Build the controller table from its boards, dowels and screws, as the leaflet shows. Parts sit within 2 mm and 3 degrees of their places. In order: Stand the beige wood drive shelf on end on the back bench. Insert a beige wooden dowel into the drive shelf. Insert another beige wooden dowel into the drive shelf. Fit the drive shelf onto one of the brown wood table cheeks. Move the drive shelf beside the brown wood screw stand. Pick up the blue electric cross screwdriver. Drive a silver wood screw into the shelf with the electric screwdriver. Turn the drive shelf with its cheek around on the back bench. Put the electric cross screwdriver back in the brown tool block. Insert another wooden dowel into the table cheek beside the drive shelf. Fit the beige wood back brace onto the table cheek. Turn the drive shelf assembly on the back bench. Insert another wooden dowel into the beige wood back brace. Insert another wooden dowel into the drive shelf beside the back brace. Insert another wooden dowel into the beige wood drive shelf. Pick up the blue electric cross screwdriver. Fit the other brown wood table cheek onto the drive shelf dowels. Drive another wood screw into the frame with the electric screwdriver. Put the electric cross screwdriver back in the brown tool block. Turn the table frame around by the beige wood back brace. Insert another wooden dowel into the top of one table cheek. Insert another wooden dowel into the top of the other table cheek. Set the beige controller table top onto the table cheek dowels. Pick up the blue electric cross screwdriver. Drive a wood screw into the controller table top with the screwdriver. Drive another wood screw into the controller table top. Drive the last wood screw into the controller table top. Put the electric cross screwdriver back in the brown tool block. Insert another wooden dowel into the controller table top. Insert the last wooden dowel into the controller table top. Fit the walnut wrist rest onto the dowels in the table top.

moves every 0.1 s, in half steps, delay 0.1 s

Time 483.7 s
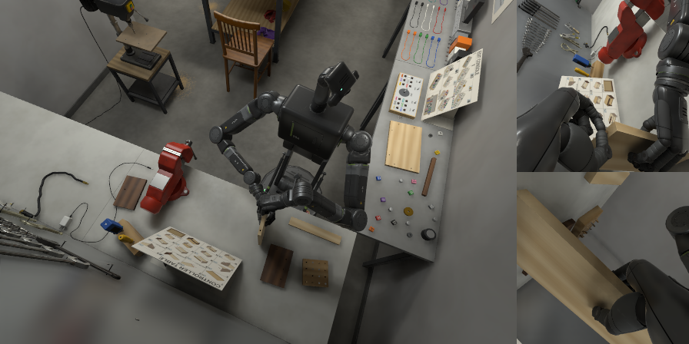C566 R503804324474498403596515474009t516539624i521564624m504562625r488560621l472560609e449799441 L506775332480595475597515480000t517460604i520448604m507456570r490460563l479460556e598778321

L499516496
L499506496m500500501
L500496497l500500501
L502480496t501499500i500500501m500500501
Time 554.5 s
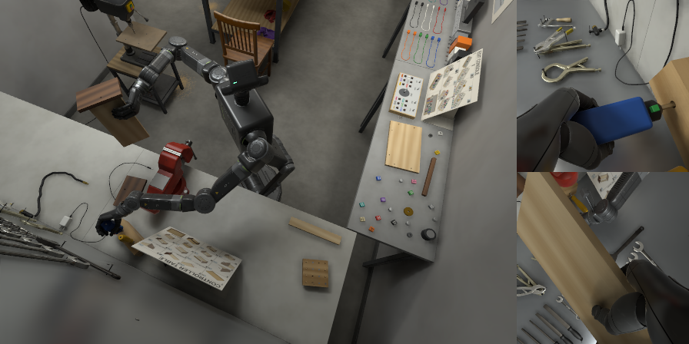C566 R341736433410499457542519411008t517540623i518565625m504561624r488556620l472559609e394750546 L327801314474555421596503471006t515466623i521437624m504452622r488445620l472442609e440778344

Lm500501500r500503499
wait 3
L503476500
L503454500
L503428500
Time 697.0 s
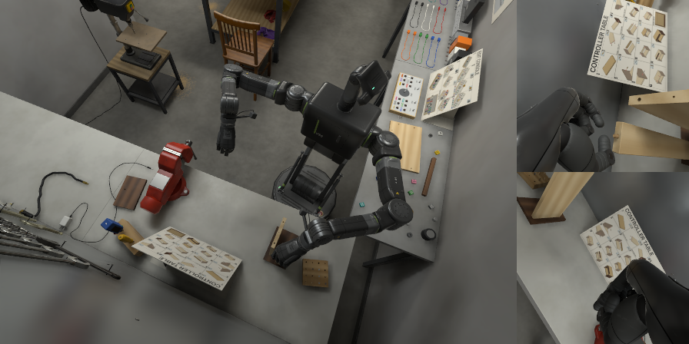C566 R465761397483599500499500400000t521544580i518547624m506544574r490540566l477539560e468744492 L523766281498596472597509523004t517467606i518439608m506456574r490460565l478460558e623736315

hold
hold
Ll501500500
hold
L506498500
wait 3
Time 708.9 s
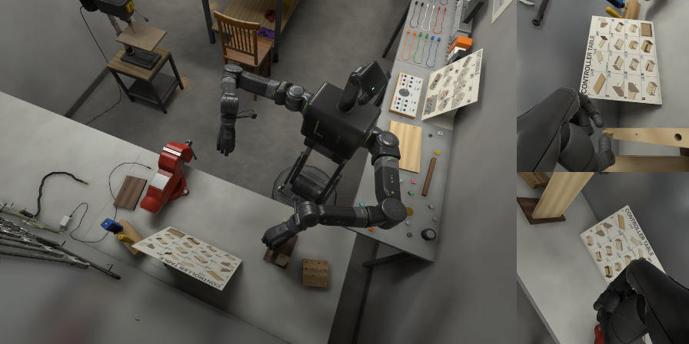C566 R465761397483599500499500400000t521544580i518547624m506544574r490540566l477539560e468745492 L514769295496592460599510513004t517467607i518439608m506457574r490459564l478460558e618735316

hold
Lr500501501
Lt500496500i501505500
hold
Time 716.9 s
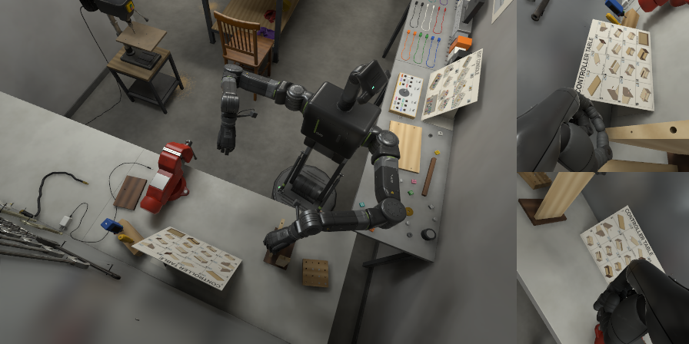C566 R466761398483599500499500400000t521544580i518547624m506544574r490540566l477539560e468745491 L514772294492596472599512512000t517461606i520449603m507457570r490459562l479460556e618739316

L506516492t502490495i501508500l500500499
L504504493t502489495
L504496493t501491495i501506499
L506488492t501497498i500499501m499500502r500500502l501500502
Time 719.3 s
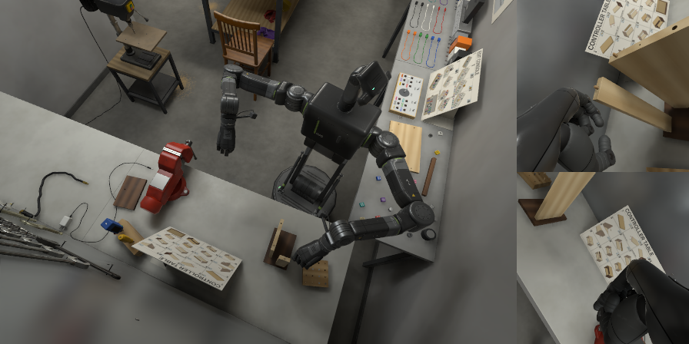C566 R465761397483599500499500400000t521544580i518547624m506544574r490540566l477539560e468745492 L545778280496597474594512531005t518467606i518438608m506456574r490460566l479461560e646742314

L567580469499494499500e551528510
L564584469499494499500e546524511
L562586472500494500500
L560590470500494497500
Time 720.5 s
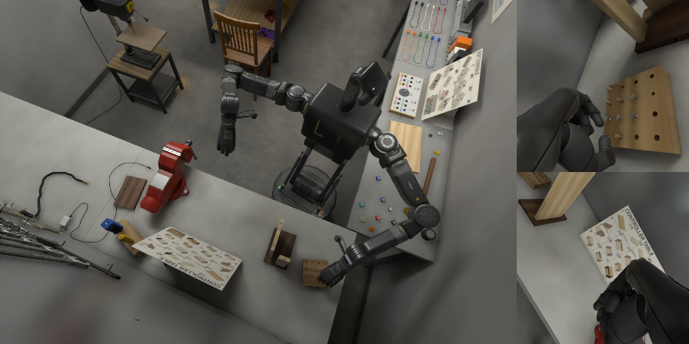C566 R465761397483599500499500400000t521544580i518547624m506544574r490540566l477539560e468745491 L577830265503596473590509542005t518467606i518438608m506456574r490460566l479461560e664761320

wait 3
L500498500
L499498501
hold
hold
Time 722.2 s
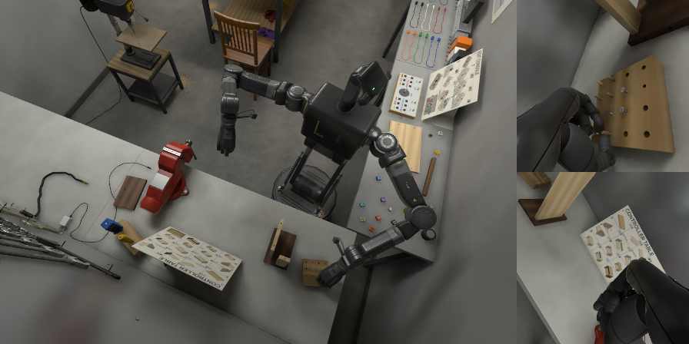C566 R465761397483599500499500400000t521544580i518547624m506544574r490540566l477539560e468745492 L577836264504596473590509542005t518467606i518438608m506456574r490460566l479461560e662763319

hold
hold
hold
hold
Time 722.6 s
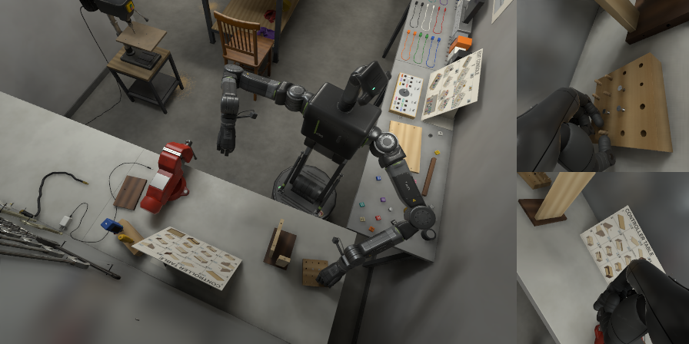C566 R465761397483599500499500400000t521544580i518547624m506544574r490540566l477539560e468745492 L577837264504596473590509542005t518467606i518438608m506456574r490460566l479461560e662763319

hold
hold
hold
hold
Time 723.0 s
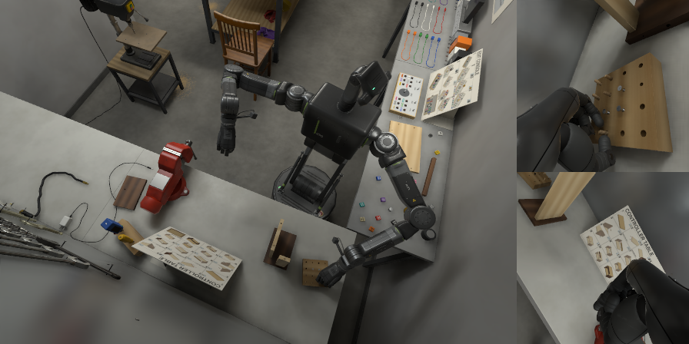C566 R465761397483599500499500400000t521544580i518547624m506544574r490540566l477539560e468745492 L577837264504596473590509542005t518467606i518438608m506456574r490460566l479461560e662763319

hold
Lt500501501
hold
hold
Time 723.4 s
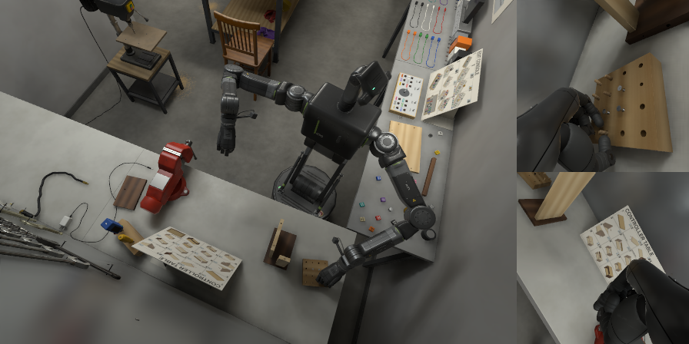C566 R465761397483599500499500400000t521544580i518547624m506544574r490540566l477539560e468745492 L577837264504596473590509542005t518468606i518438608m506456574r490460566l479461560e662763319

hold
Lt500495500i501505500
hold
Li500506500
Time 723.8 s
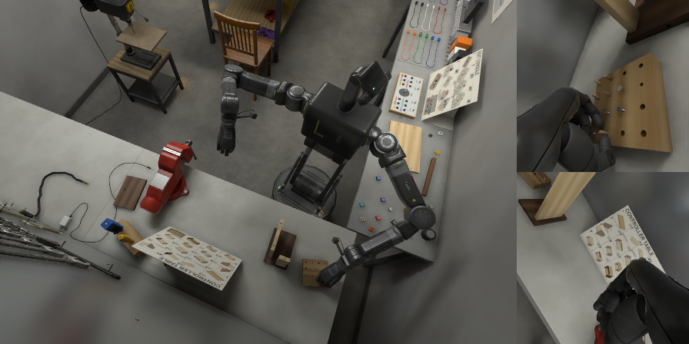C566 R465761397483599500499500400000t521544580i518547624m506544574r490540566l477539560e468745492 L576837264504596473590509542004t517467607i518439608m506456574r490460566l479461560e662763319

Li500505500
Li500505500
Lt500503499i500501499
Lt501500498i501503498m500500499r500500499l500500499
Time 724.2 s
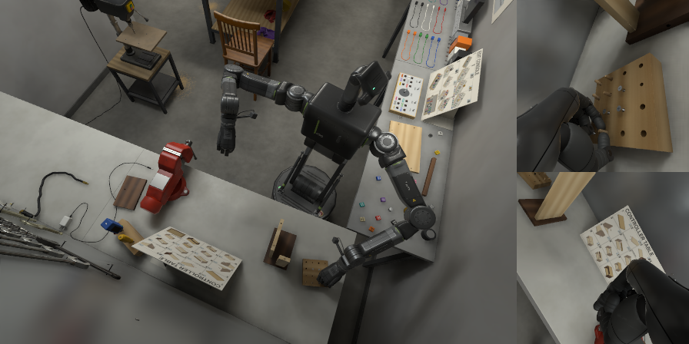C566 R465761397483599500499500400000t521544580i518547624m506544574r490540566l477539560e468745492 L576837264504596473590509542000t517463607i519445609m506456574r490460566l479461560e662763319

Lt501496497i501504497m500500497r500500497l501500497
L500492500t501496498
L500480500t500498500i500503499m500500497r500500497l501500497
L500468503i500502499m500500497r500500497
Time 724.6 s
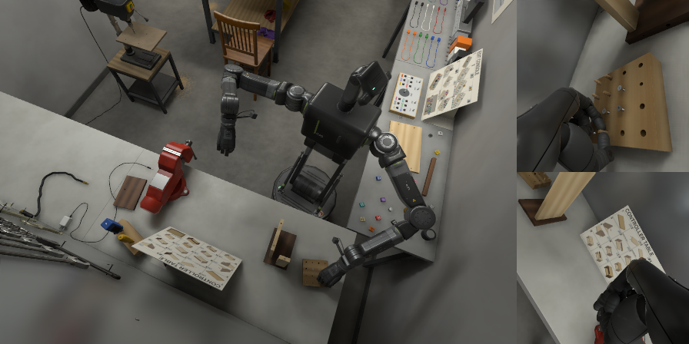C566 R465761397483599500499500400000t521544580i518547624m506544574r490540566l477539560e468745492 L577837264504596473590508542000t518464605i519447607m506456572r490460563l479461557e662763319

L500462506500502500500m500500497l500500498
L494452514500506500500m500500497r500499498l500499498
L487438524500512500500
L475424535500516500500
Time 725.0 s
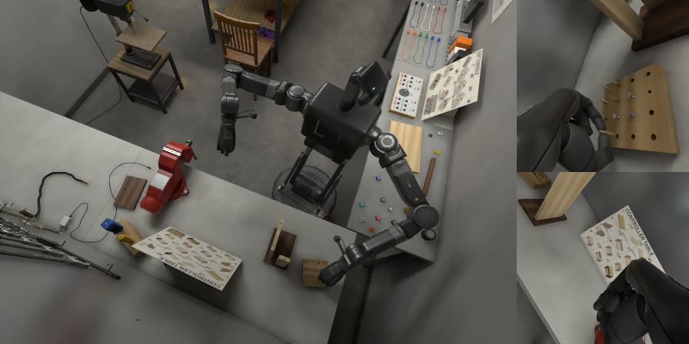C566 R465761397483599500499500400000t521544580i518547624m506544574r490540566l477539560e468745492 L576829266503596472591509541000t518464606i519447607m507456568r490459560l479460555e664760320

L463418546499518499500
L452414551499520499500e492468494
L445420555499518499500t500497499i501503499e479466490
L439422555499518499500r499499499
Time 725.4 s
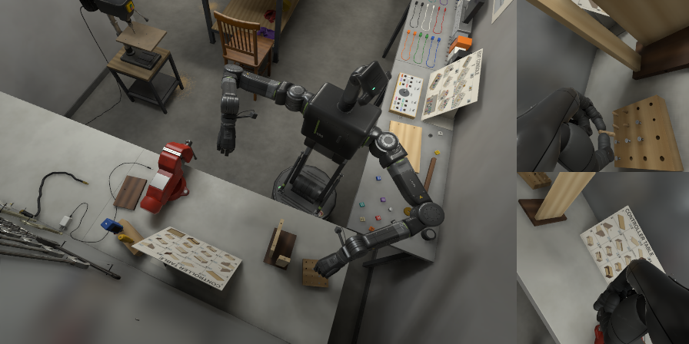C566 R465761397483599500499500400000t521544580i518547624m506544574r490540566l477539560e468745492 L568813274500596471595509529000t518464606i519447607m507456567r490459560l479460554e664754319

L436426555500518500500
L435424553500516500500i500502499
L435428556500516500500
L435428556500516500500
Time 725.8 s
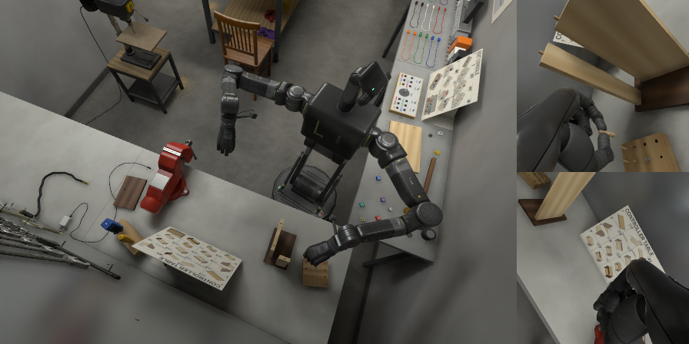C566 R465761397483599500499500400000t521544580i518547624m506544574r490540566l477539560e468745491 L555797285497596471598508516000t518464606i520447608m506456567r490458559l479460554e657749316

L436428555500516500500
L435428553500516500500e441464493
L435426556500516500500e438460496
L436426555500516500500e436458500
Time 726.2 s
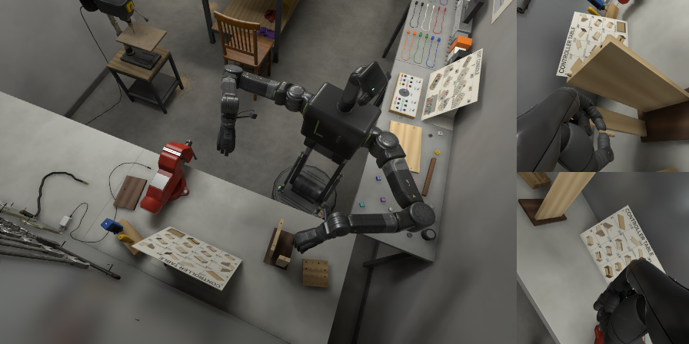C566 R465761397483599500499500400000t521544580i518547624m506544574r490540566l477539560e468745492 L541783297494595471600508505000t518464606i519447608m507456567r490458559l479460554e646743314

L439430555501516499500
L442430555503518500500
L446434557503522503500
L461466546503520503500
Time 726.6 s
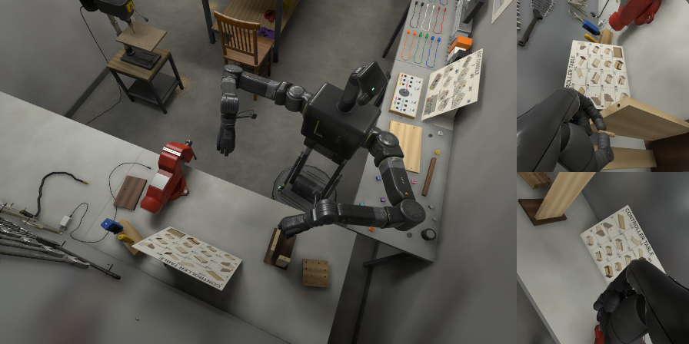C566 R465761397483599500499500400000t521544580i518547624m506544574r490540566l477539560e468745491 L527767308491596473599507492000t518464606i519447608m507456567r490458559l479460554e632735315

L479500528503514503500
L495518510503508500500
hold
hold
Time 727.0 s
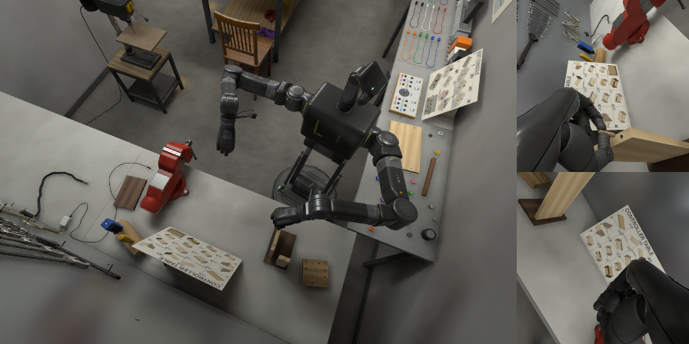C566 R465761397483599500499500400000t521544580i518547624m506544574r490540566l477539560e468745491 L520765315487596476598508482000t518464606i519447608m507456567r490458559l479460554e626735315

hold
L503498503
L504500502500500503500i500503498
L506506503500500506500t501496498m500499499l500499499
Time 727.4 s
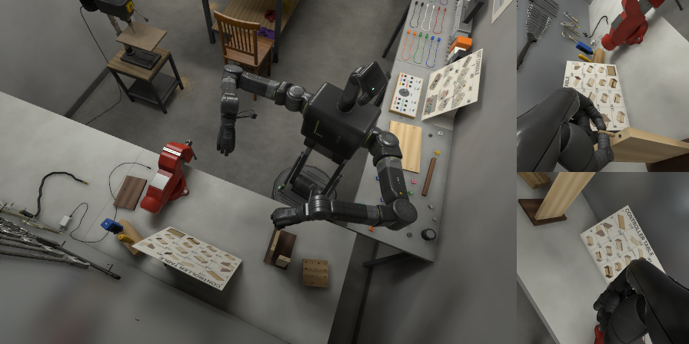C566 R465761397483599500499500400000t521544580i518547624m506544574r490540566l477539560e468745491 L520766315487596476598508481000t518464606i519447608m507456567r490458559l479460554e626735315

L507514502501500507500i501504498m500499498r500500499
L506514500500500506500m500499498r500499498l500499498
L501510499m500500498
L500506500
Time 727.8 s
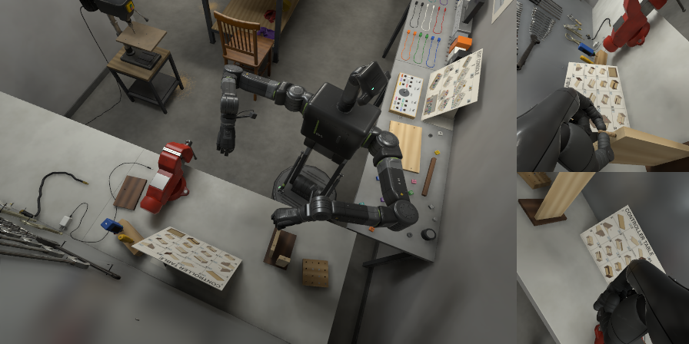C566 R465761397483599500499500400000t521544580i518547624m506544574r490540566l477539560e468745491 L521768315483596476597512481000t518464606i519447608m507455565r490458558l478459553e628738314

L503508500
hold
Lt501495498i501505498m500500499r500500499
Lt501494497i501506497l500500499
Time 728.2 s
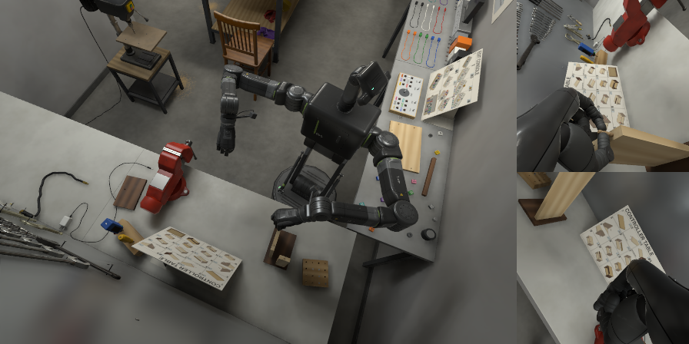C566 R465761397483599500499500400000t521544580i518547624m506544574r490540566l477539560e468745491 L521769315483596476597513481000t518464606i519447608m507456564r490457557l478458552e629738314

Lt501493497
Lt501492496i500507496
Lt502486492i502513491m500500501l501500501
L501498501t504478486i505519485r500500501
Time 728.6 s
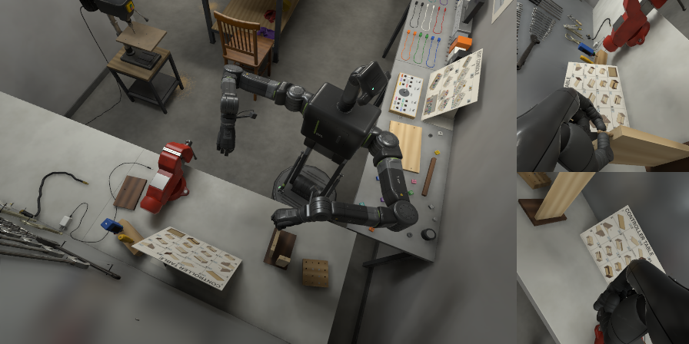C566 R465761397483599500499500400000t521544580i518547624m506544574r490540566l477539560e468745491 L521770315483596476597512481000t517463605i519448607m507456564r490457556l478458551e629738314

Lt504475483i505522482
Lm500499499r500500499l500500499
L504504502t504477485i505521484
L504512502t504475482i505523481r500499499
L503522500
L503528500i506523480
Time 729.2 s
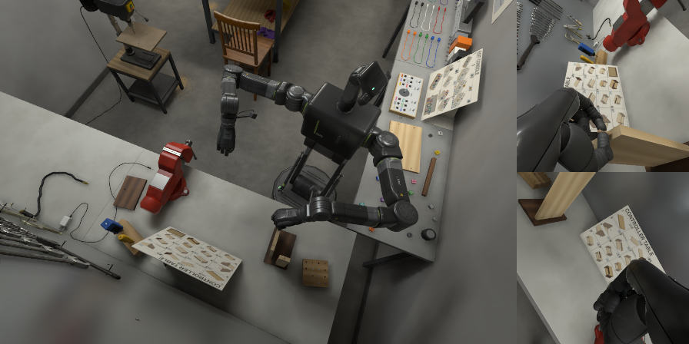C566 R465761397483599500499500400000t521544580i518547624m506544574r490540566l477539560e468745491 L521770315483595476597513481000t517463606i519447608m507455563r490457556l478458551e629739314

L504532499500500500500e504506499
L504536499e504508499
hold
L501520499
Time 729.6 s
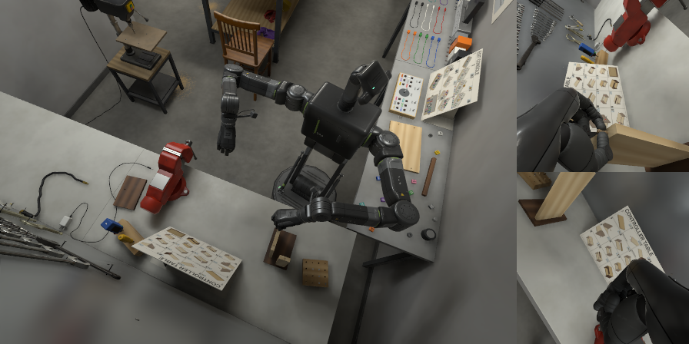C566 R466761397483599500499500400000t521544580i518547624m506544574r490540566l477539560e468745492 L521772315481595475597514481000t517462605i519447608m507455563r490457556l478458551e630739314

L501508499
L500502500
L501498501t502487492i503513491
Lt500500499i500501500
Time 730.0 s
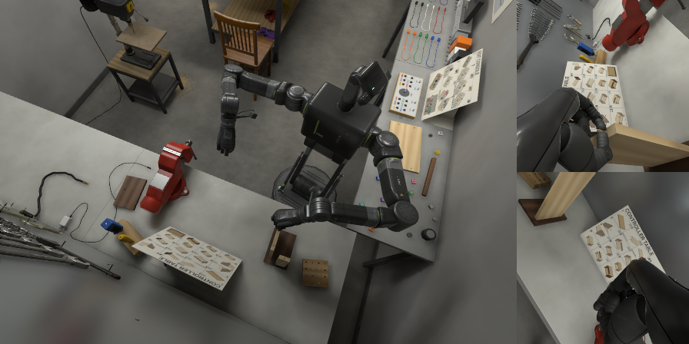C566 R465761397483599500499500400000t521544580i518547624m506544574r490540566l477539560e468745492 L521772315483595476597513481000t517462606i519447609m507455563r490457556l478458551e629739314

Lt500501500i500499500
Lt500501500i500498500
Lt501502500i500497500
Lt500503500i499497500
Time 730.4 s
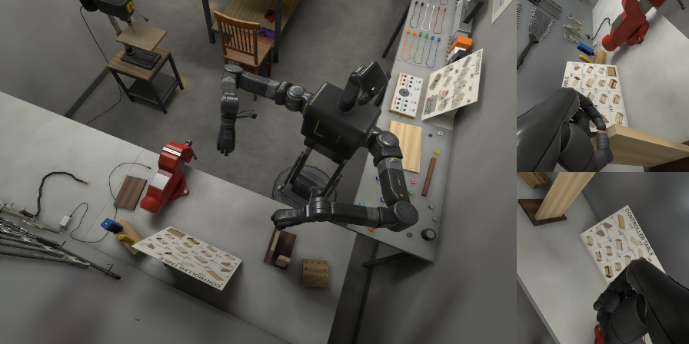C566 R465761397483599500499500400000t521544580i518547624m506544574r490540566l477539560e468745492 L521772315483595476597513481000t516464606i519445608m507455563r490457556l478458551e629739314

Lt500505500i499494499m500501504r500502503l500501503
Lm500502507r500501503
Lt501500501m500502507r500502506l501502506
Lt501498501m500500506r500501504
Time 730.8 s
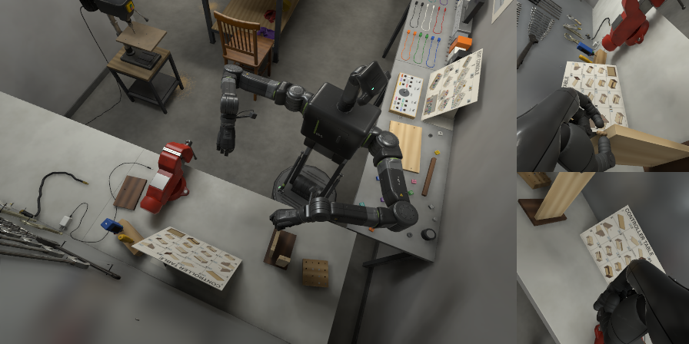C566 R465761397483599500499500400000t521544580i518547624m506544574r490540566l477539560e468745492 L520772315483595476597513481006t517469606i518440608m507456568r490458559l478460554e629739314

L504492499m500500502r500500504l500500503
L506486497m500500502r500500502l500500502
L506480497m500500502r500500502
L506480497r500500502
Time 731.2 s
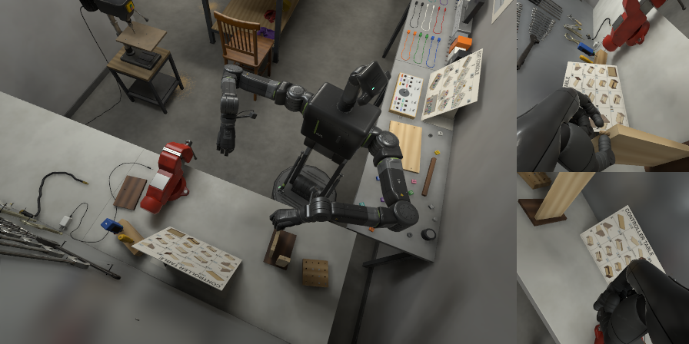C566 R465761397483599500499500400000t521544580i518547624m506544574r490540566l477539560e468745492 L521771315483595476597513481004t518467606i518439608m507457572r490459564l478461558e629739314

L506484497r500500502l501500501
Lr500501501
Lr500501501
Lt500498500i500502500
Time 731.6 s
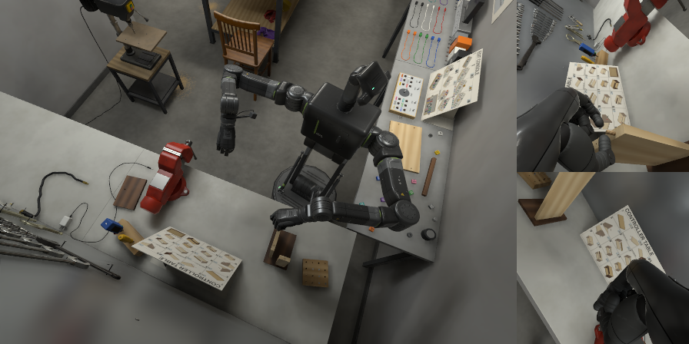C566 R465761397483599500499500400000t521544580i518547624m506544574r490540566l477539560e468745492 L521768314483595476597513481004t518467606i518439608m507457574r490460566l479461559e629737314

Lt500496500i501505500
Lt500496500
Li501505500
Li500505500
Lt500498500i500505500
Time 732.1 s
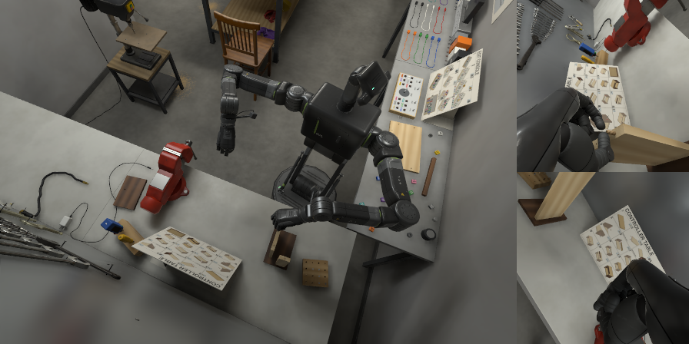C566 R465761397483599500499500400000t521544580i518547624m506544574r490540566l477539560e468745492 L521768314483595476597513481000t518463607i519444608m507457574r490460566l479461559e629737314

Lt500498500
Lt500496500i500501500
L504498502t500496500i500500499
Lt500498498i501503498
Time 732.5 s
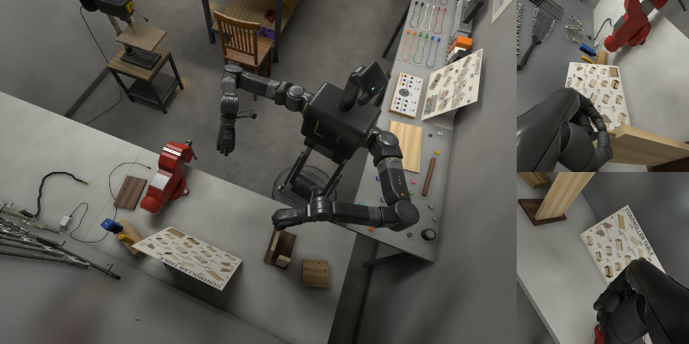C566 R465761397483599500499500400000t521544580i518547624m506544574r490540566l477539560e468745492 L521768314483595476597513481000t518461607i519447608m507457574r490460566l479461559e629737314

Lt502490493i503512493m500500498r500500498l500500498
L503508500t502487491i503514491m500500497r500500497
L503516500m500500497r500500497l500500497
L504524499t502487492i503513492m500500497r500500497
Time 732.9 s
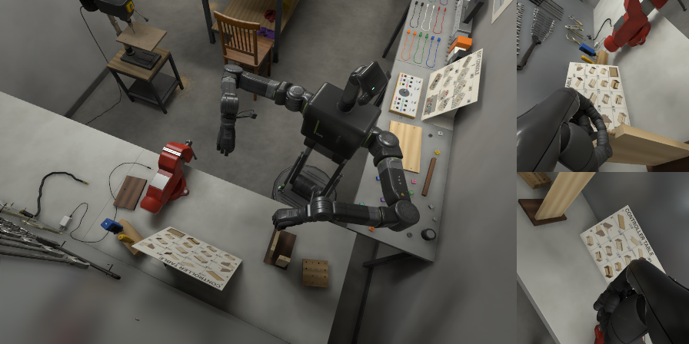C566 R465761397483599500499500400000t521544580i518547624m506544574r490540566l477539560e468745492 L521769315482595476597513481000t518459606i519449607m507457572r490460564l479461558e629738314

L504534499t502486492i503513492m500500497r500500497l500500498
L504542496t502486491m500500497l500499498
L503550494t502485491i503514491r500499498
L504554493m500499498l500499499
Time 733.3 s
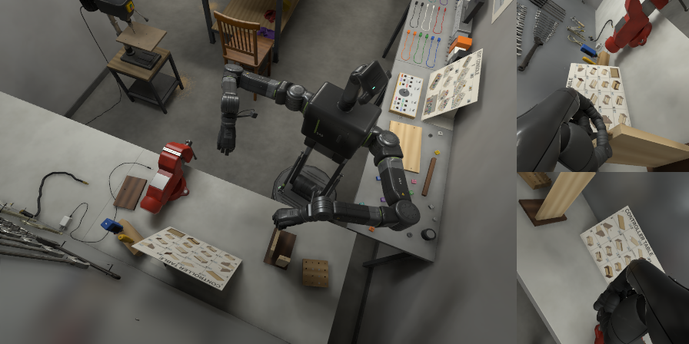C566 R466761398483599500499500400000t521544580i518547624m506544574r490540566l477539560e468745492 L521770315481595475597515481000t518459605i519449606m507456568r490460561l479460555e630739314

L504554493r500499499l500499499
L504552493r499499499
Li503515493
L502548493
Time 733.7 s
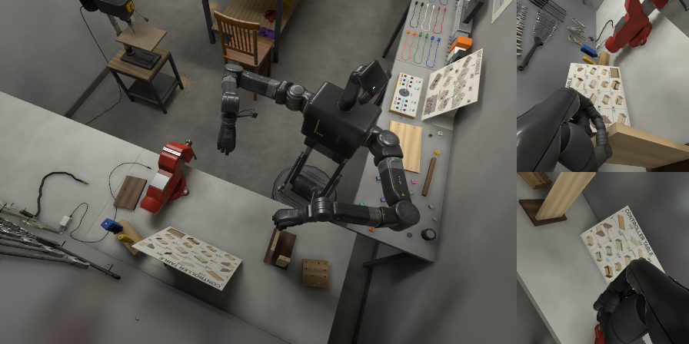C566 R466761398483598500499500400000t521544580i518547624m506544574r490540566l477539560e468745492 L521771315480595475597516481000t518459604i520448605m507455566r490459559l478459554e631740314

hold
hold
L503534494
L502520496
L500510497e496490501
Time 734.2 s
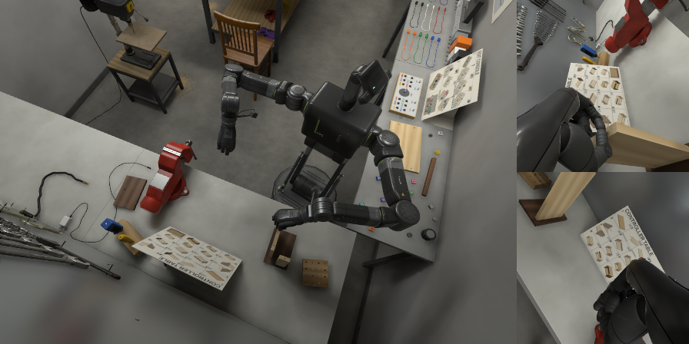C566 R466761398483599500499500400000t521544580i518547624m506544574r490540566l477539560e468745491 L522771315480595476597515481000t518459604i519448605m507455566r490458559l478459554e630740314

L500498497
L502486496t502490494i502509495m499500502r500500501l501501501
L502474496t501500498i500498499m499502504r500500503l501502503
L503458500t500507501i499490501m500500504r500500504l500501502
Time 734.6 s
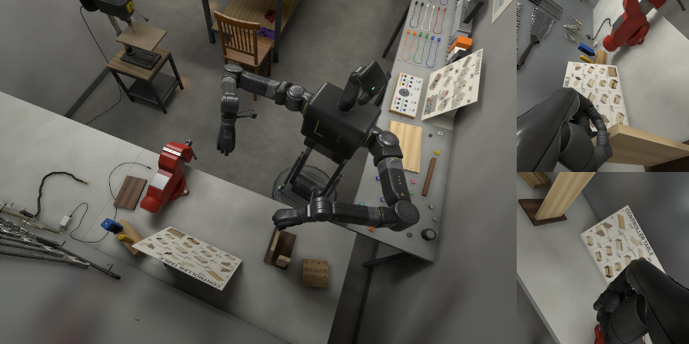C566 R465761397483599500499500400000t521544580i518547624m506544574r490540566l477539560e468745492 L521770315483596476597513481000t518460606i519450607m507456566r490458559l478459554e630738314

L504448502t500508502i499490502m500500502r500499504l501502503
L504452502t500506502m500500502r500500502l501501503
L503466503i499497500m500500502r500500502
L503482500m500500504r500501501l500500501
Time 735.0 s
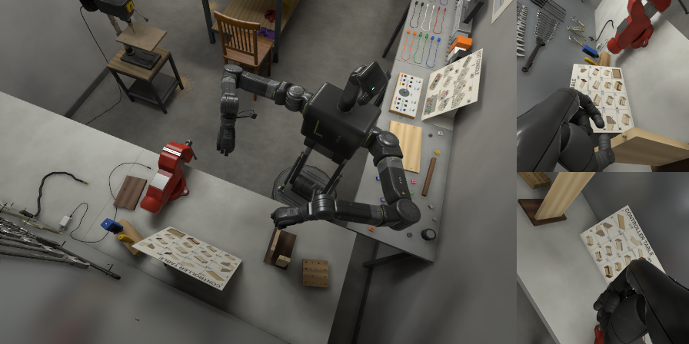C566 R465761397483599500499500400000t521544580i518547624m506544574r490540566l477539560e468745492 L521761315483595476597513481003t518467607i519440608m506456570r490458564l479462558e629734315

Lm500500502r500501501l500499501
Lm500500502
Lr500501501
hold
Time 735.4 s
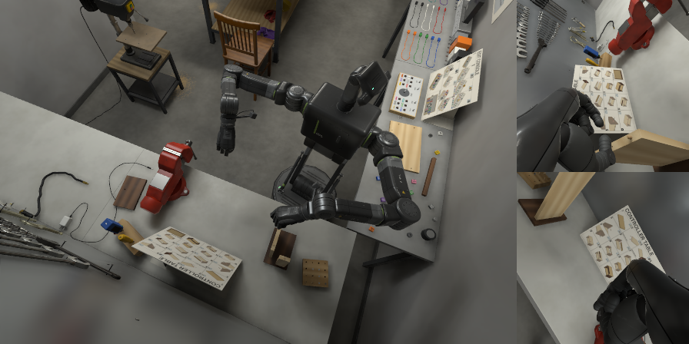C566 R465761397483599500499500400000t521544580i518547624m506544574r490540566l477539560e468745492 L521759314483595476597513481004t518467607i518438608m506457574r490460566l479461559e628733315

hold
hold
L506500500
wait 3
L504498502t500501501i500499503m500500501
Lt500508509i499490512m499499512r500501505l500501501
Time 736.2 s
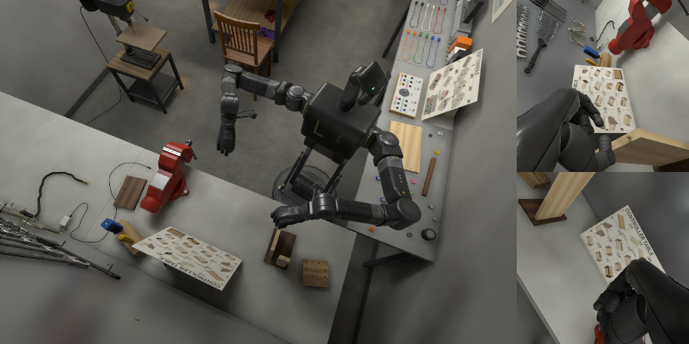C566 R465761397483599500499500400000t521544580i518547624m506544574r490540566l477539560e468745492 L521759314483595476597513481005t518467607i518438608m506457574r490460566l479461559e629734315

Lt500523517i498475517m498489532r499498525l501503513
Lt498537515i501464512m497460546r498473550l499491538
Lt500534506i504470503m498441535r498441547l495458546
Lt498521499i505486500m500458517r499442526l491439528
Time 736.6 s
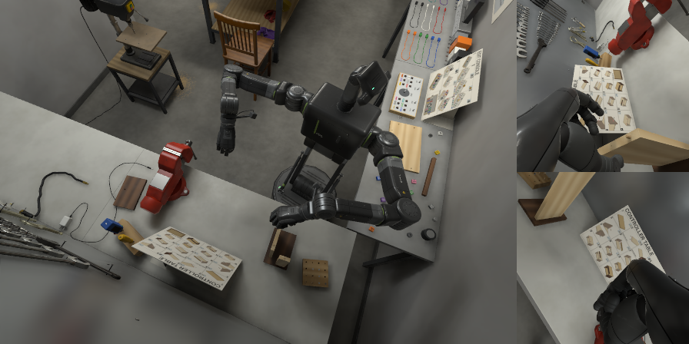C566 R465761397483599500499500400000t521544580i518547624m506544574r490540566l477539560e468745492 L521759315483595476597513481064t517498625i517405626m504432618r489447609l479459589e629734315

Lt498509498i503493499m501477501r500466506l492448504
Lm500490499r500486499l499475494
Lr500492498l501490495
hold
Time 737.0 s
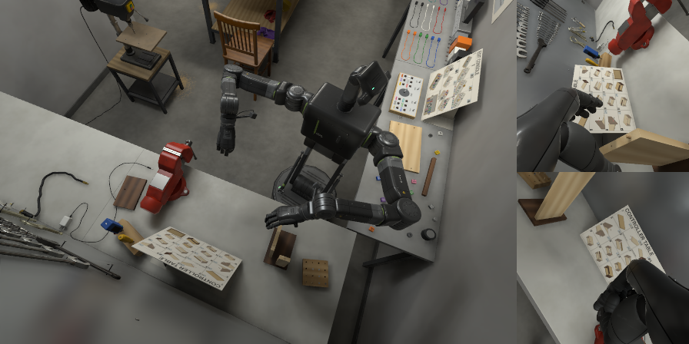C566 R465761397483599500499500400000t521544580i518547624m506544574r490540566l477539560e468745492 L521759315483595476597513481096t515512623i521395625m504396625r488397623l471399604e629734315

R511498495500498500500 L507498493496502501500t500495501i500506500m500508500r500504499l500503502
R526502487501494499500 L515496481490506504500t500489501i500511500m500513500r500511500l500507504
R546508473500486497500 L525496462483510505500t500487501i500513500m500513500r500513500
R568512461502480496500 L535496447476514509500t500492501i500502500m500501500r500507500l500505503
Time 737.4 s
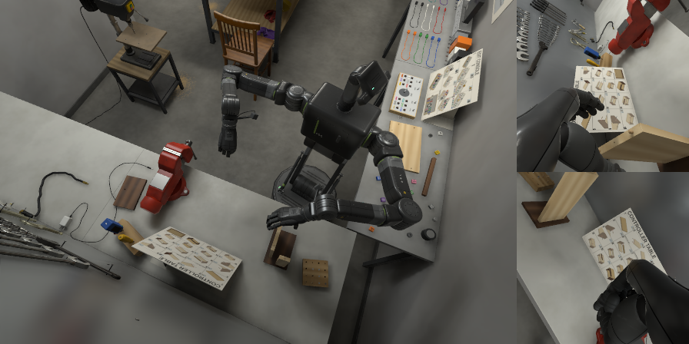C566 R468762395484599500502501400000t521544580i518547624m506544574r490540566l477539560e468745490 L523759312480594472597513478084t515504624i521405625m504404625r488403621l472402606e630734315

R582514450502476496500 L538496439471516511500t500476500i500511501m500506500r500504500l500505502e550516497
R591516444503472494500 L538496436469518510500t500497500i500502500m500503500l500503501e548516498
R593518444502470493500 L534496437469518510500t500488499i500509500m500506500e544518500
R591518444502472493500 L531494443469518510500t500509499i500497499m500500501e542522501
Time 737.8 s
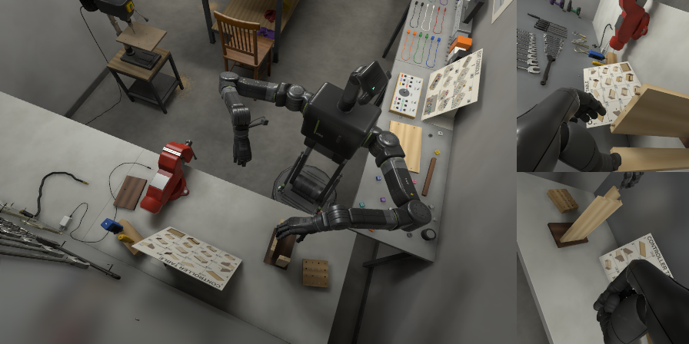C566 R485766385487599499521502402000t521544580i518547624m506544574r490540566l477539560e464745480 L530758298470584456592514464063t515489625i521412626m504410625r488408621l472407608e640737314

R591518444500472494500 L531494446467518512500i500497500m500499500l501501500e541520503
R592518446500472494500 L530494447467518512500
R592518446502472493500e500502409 L530496450469518510500l500499500
R591518444502472493500e502502407 L528498454469518510500l500499500
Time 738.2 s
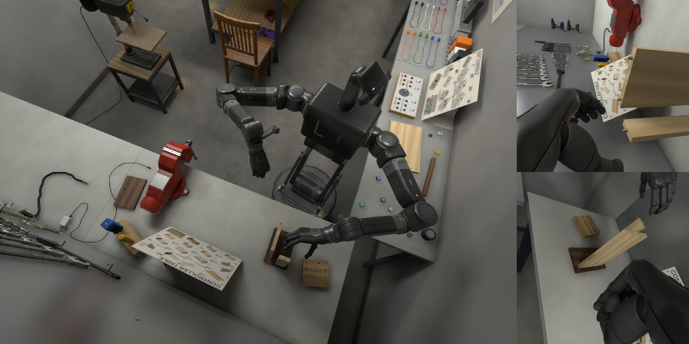C566 R504770373492600498540501408000t521544580i518547624m506544574r490540566l477539560e462745462 L535757286457570442585511449071t515496624i521410625m504410625r488409621l473408608e648742315

R592518443500470494500e508504407 L525498460470516509500t500501500
R591518444500470494500 L519498468476514506500
R591518444502472493500 L512498481483510505500
R589518446502472493500 L506498494
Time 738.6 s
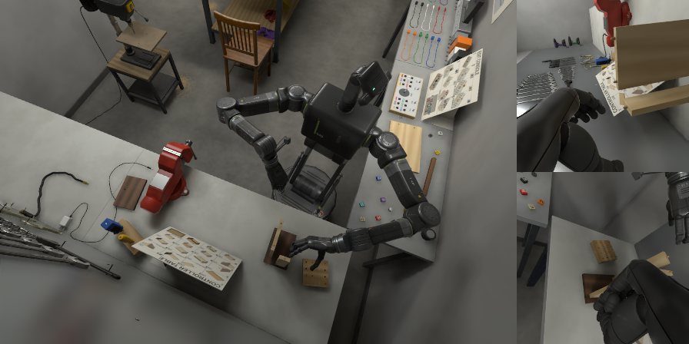C566 R524774360497600498559501419000t521544580i518547624m506544574r490540566l477539560e464746442 L539756278447555436579504438072t515497624i521410625m504410625r488409621l473408608e654747316

R589518446500472494500
R589518446500472494500
R588518447500472494500e548512411
R581516451500474494500e549510421
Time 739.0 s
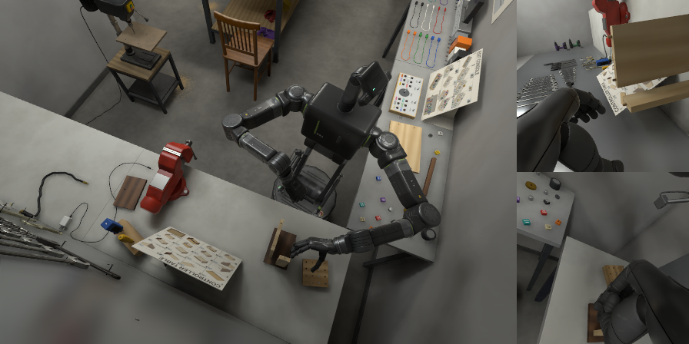C566 R543778349501600500574499433000t521544580i518547624m506544574r490540566l477539560e472749422 L540756277446553435578504438072t515497624i521410625m504410625r488409621l473408608e655748316

R565512461500480494500e544510436
R546508473499486496500
R526502487499492499500
R509500497499496499500
